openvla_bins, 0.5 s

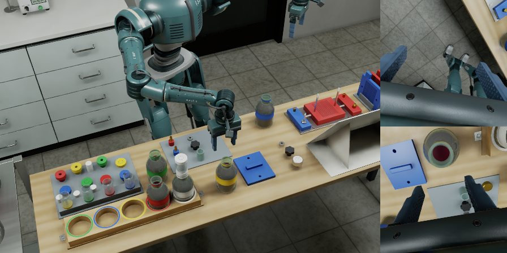R 123 65 1623, 3 72 69, -93 27 -24, 64. L 468 -433 1951, 4 73 68, -50 60 -62, 110. Base. Camera 2169, -3 -72 -69

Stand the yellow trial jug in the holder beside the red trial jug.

134 149 120 128 128 128 149 128 128 128 128 128 128 255 128 128 128
